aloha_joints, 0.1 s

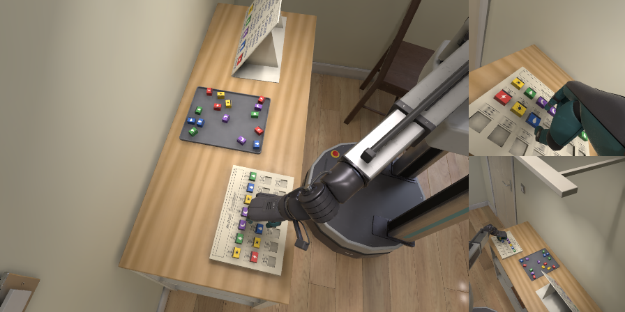R joints -57 77 145 -35 -57 66, 492 532 59, 0 -1 -100, 100 9 0, 17, tips 15 22 122, 15 73 123, 6 35 85, -8 31 76, -18 32 69. Torso joints 705. Base. Camera 496 779 855, 14 -47 -87, -95 -31 1
[-0.990, 1.337, 0.145, -0.603, -1.000, 1.146, 0.19, 0.015, 0.022, 0.122, 0.015, 0.073, 0.123, 0.006, 0.035, 0.085, -0.008, 0.031, 0.076, -0.018, 0.032, 0.069, 0.705, 0.000, 0.000, 0.000]

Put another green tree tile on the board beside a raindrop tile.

[-0.945, 1.349, 0.138, -0.587, -0.987, 1.099, 0.13, 0.015, 0.028, 0.121, 0.015, 0.067, 0.122, 0.006, 0.036, 0.085, -0.008, 0.030, 0.076, -0.018, 0.033, 0.070, 0.705, 0.000, 0.000, 0.000]
